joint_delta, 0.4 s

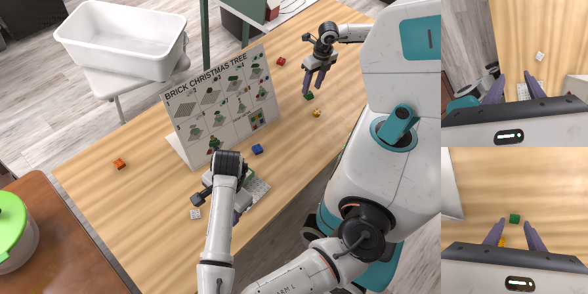R joints 102 89 -108 116 -92 85 56, 349 -435 51, 0 0 -100, -49 -87 0, 54. L joints 92 62 -78 127 -81 100 -37, 350 245 145, 0 -1 -100, 97 -22 0, 54. Torso joints 374. Base. Camera 168 575 1001, 30 -49 -82, -86 -51 0

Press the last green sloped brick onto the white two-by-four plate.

R500500500500499500501500 L448680500528462472343500 B500500500
